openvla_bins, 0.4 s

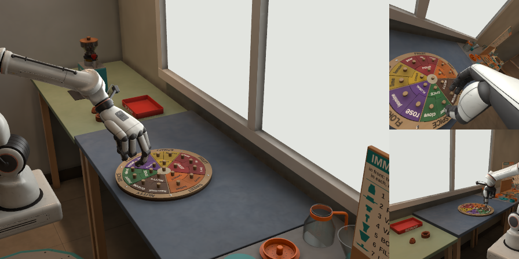R -214 99 1697, 2 90 43, 87 19 -45, 44, tips 21 33 176, 34 98 178, 9 99 178, -14 57 92, -32 58 80. Base. Camera 1696, -1 -90 -43

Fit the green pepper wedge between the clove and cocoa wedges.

127 82 106 128 128 128 151 128 118 128 128 139 128 128 139 128 128 128 128 129 127 130 128 128 128
